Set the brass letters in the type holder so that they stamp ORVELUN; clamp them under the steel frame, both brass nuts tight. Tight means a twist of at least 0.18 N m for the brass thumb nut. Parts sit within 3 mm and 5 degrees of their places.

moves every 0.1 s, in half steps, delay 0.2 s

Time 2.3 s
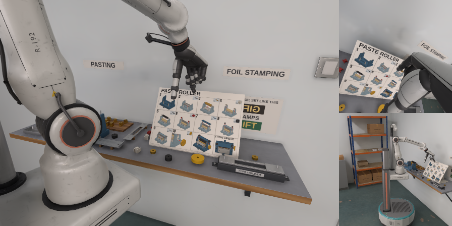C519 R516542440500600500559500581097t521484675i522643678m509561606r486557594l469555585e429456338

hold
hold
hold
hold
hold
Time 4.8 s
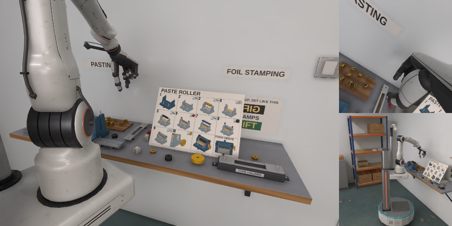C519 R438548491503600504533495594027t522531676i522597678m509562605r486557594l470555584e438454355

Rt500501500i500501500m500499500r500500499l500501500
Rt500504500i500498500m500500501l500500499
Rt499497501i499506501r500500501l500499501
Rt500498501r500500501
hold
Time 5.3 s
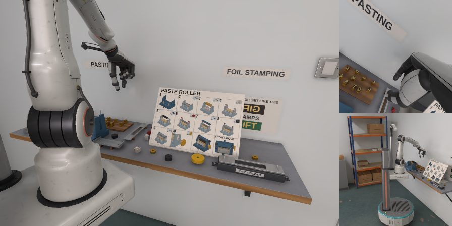C519 R435548494502600505530494595021t522537676i522595678m509561605r486557593l470556584e437455358

R503498497t500499500
R503498495
hold
hold
R501498499
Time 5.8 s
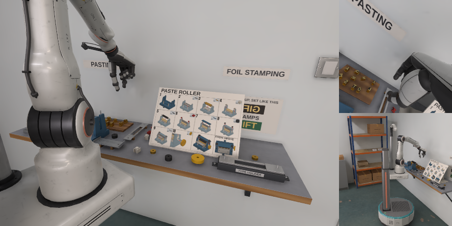C519 R435548493502600506530494595025t521534677i522598678m509562605r486557594l469555584e438455358

hold
R501502499
R501512499e499512501
R503524497e500528500
R502536496e500540500
R500544497e500542503
R501548499e498542504
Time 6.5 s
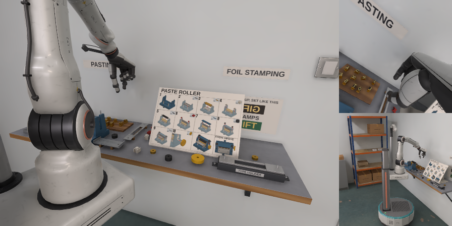C519 R435551493502600505530494595025t521534676i522598678m509562605r486557594l469555584e437457358

R501548499e500542503
R500540497e500540500
R500538497e500540500
R501538499e500540500
R503538497e500540500
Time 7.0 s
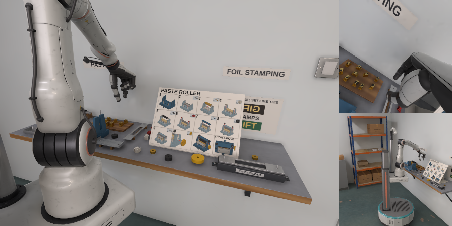C519 R435564493502600505530494595025t521534676i522598678m509562605r486557594l469555584e437469359

R502536496e500540500
R500534497e500540500
R501536499e500542500
R501538499e500542500
R500536497e500542500
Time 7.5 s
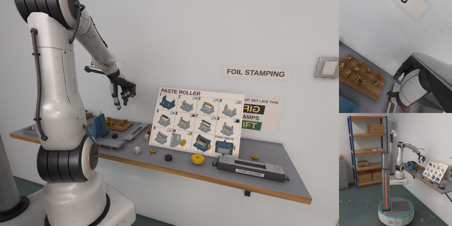C519 R435576493502600505531494595025t521534676i522598678m509562605r486557594l469555584e437482358

R500526497e500540497
R501512499e500524497
hold
hold
hold
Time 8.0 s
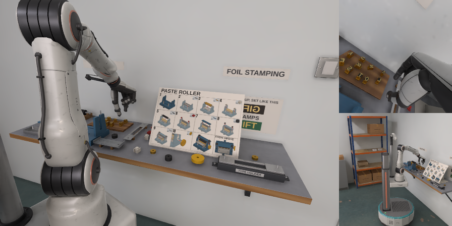C519 R435583493502600505530494595025t521534676i522598678m509562605r486557594l469555584e437490358

hold
R500500497500502500500i500499500
R496500504500508500500t500502500i500498500
R489502512500516500500t500507499i500493499m500500498r500500498l501501498
R479506524500532500500t500502500i500498500m499500500r500501500l501500500
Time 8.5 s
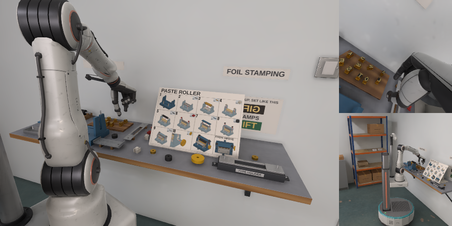C519 R435583494502600505533494594024t521535676i522598678m509562605r486557594l469555584e437490359

R471508534500544500500t500506499i500494499m500500498r500500498l501500499
R465510542500552500500t500498500i500502500m500500501r500500501l500500501
R463512546499556499500i499502500
R460518546499556499500
R462522545500554500500t500499501
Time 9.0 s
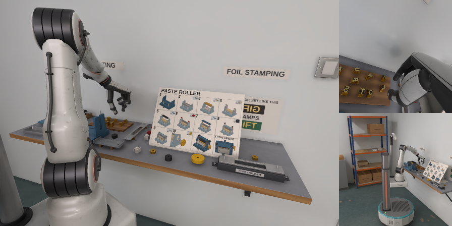C519 R428585502503600504564495576018t521539676i522594678m509561604r486557593l470555584e434492371

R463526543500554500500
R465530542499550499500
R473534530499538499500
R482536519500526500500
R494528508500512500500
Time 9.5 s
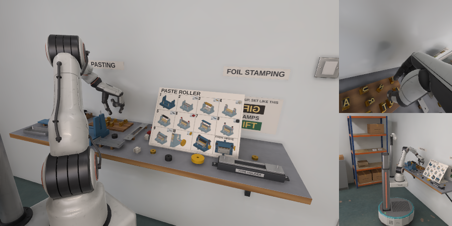C519 R417593514505600501594494534021t521537677i521596678m509562605r486557594l470556584e420507402

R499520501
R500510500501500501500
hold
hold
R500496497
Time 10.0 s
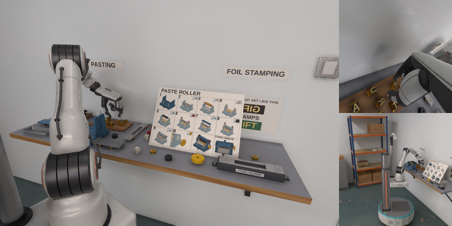C519 R416598516505600501596495528021t521537677i521596678m509562605r486557594l470556584e418511406

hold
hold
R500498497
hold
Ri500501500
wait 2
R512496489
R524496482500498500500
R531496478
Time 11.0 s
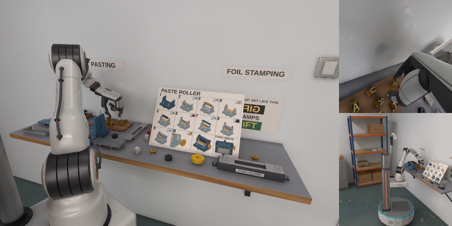C519 R417598515505600501596495528021t521537677i522596678m509562605r486557594l470556584e418510405

R527498479500498500500
R516498485
hold
hold
hold
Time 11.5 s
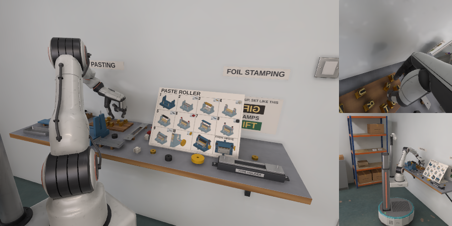C519 R422598511505600502595495530021t521537677i522597678m509562605r486557594l470556584e421506401

R496500501
R493504504500498497500
R490510504
R491514502500498500500
R496518501
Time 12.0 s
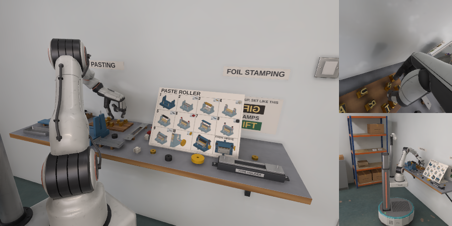C519 R421599512506600501595494531021t521537677i522597678m509562605r486557594l470556584e420507402

R499520499
R500518497
R500512497
R501506499
hold
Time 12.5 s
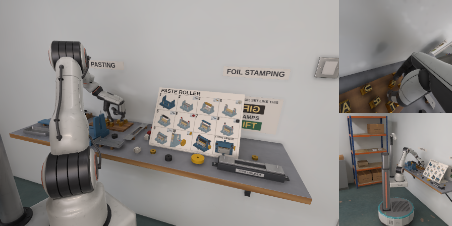C519 R420604513506600501595494531021t521537677i522597678m509562605r486557594l470556584e420508404

hold
R500496497
Rt500504500i500498500
Rt500510499i500493500
R503498500t500513500i500489501
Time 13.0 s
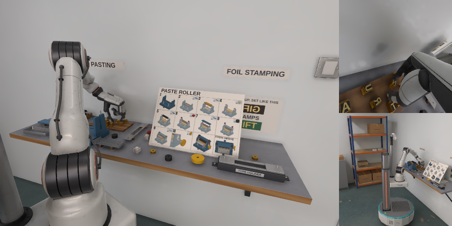C519 R420604513506600501595494531021t521537677i522596678m509562605r486557594l470556584e420508404

R506498500t500511500i501489500
R507498499t500500499i500498499
R507496499t501505498i501493498m500500499r500500499l501500499
R506496500t501512496i501488496m500500495r500500496l501501496
R504496499t501515496i502485496
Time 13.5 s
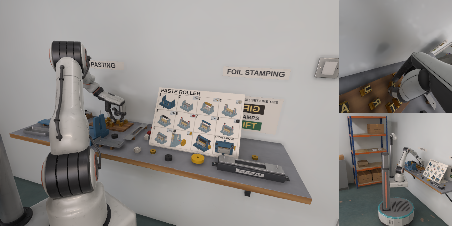C519 R421604513506600501595494531005t521548676i522587678m509562605r486557594l470556584e420508404

R504498499i502487496m500500495r500500496l501501496
Rm500500496r500500496l501501497
Rm500500496r500500496l501501497
Rm500500496r500501496l500501497
Rm500500496r500501496l500500497
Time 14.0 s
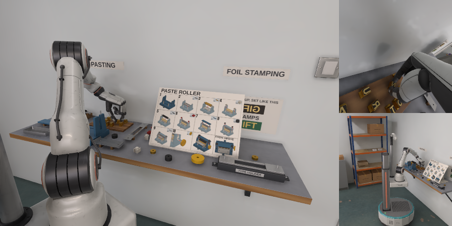C519 R422604513506600501595494531003t521549676i522584678m509562598r486557587l470557578e420508404

Rm500500496r500501496l500501497
Rm500500496r499501496l500501497
R500496497m500501496r499501497
R500492497
R500486497m500501498r500502499l500501499
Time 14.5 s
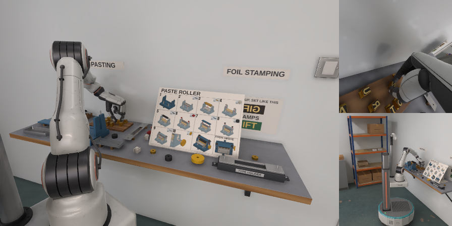C519 R422604513506600501595494531003t521549676i522584678m509563591r486559581l469559573e420508404

R505474493
R509462486
R521450473
R535446458
R552446438
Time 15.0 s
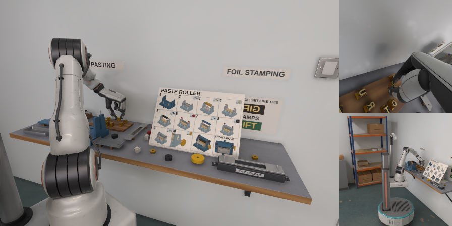C519 R424598512506600502595494531003t521549676i522584678m509564589r486560580l469560572e421506402

R561450421
R570454411500498500500
R575462407499496499500
R578466401499496499500
R577468400497494500500
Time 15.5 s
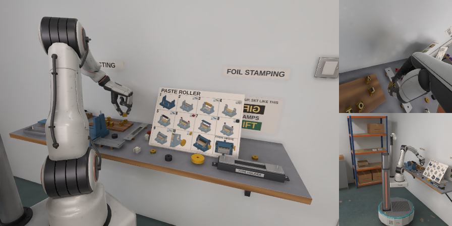C519 R439585493505600503594494533003t521549676i522584678m509564589r486560580l469560572e430495382

R578472404497492500500
R580474407499492499500
R587480414499492499500
R594484422497490500500
R605490431497486500500
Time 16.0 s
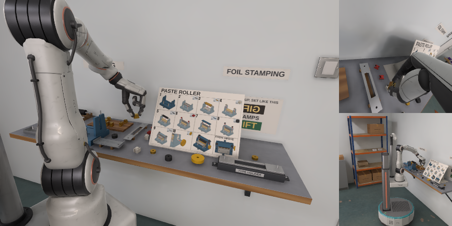C519 R461577467504600503592495540003t521549676i522584678m509564589r486560580l469560572e438489350

R610496440497484500500
R612500446499484499500
R613498450499484499500
R609498454499484499500
R610500455497484497500
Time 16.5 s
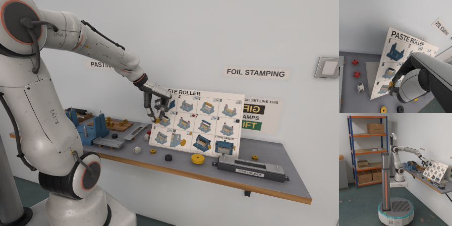C519 R493576449502600502584498554003t521549676i522584678m509564589r486560580l469560572e430492331

R609502454499484496500
R603500456500484497500
R596502457499484499500
R593506457499484499500
R585510457499484499500
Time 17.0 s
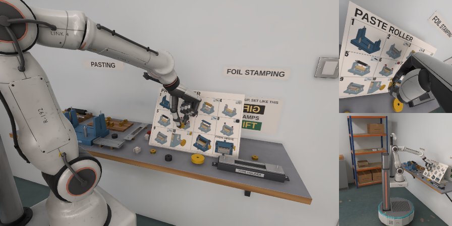C519 R521577437501600501574499567003t521549676i522584678m509564589r486560580l469560572e426491341

R584514452499482499500
R581518452499478499500
R581522449499476499500
R583524445497476500500
R586526443497474500500
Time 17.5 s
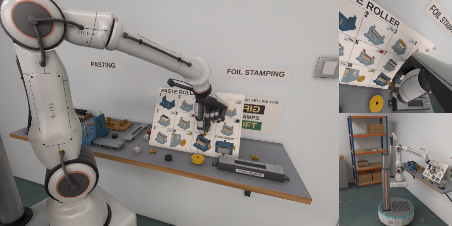C519 R541581426501600500562500579003t521549676i522584678m509564589r486560580l469560572e435489350

R588526443497474500500
R585528445497474500500
R569530454496478501500
R557534462493484501500
R537530475494490500500
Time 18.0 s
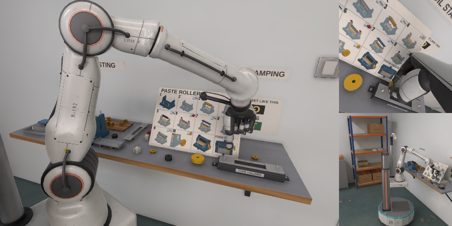C519 R565588412499600498541502591003t521549676i522584678m509564589r486560580l469560572e458492357

R521526487494494500500
R507518493494496500500
R501512499
R497506500
hold
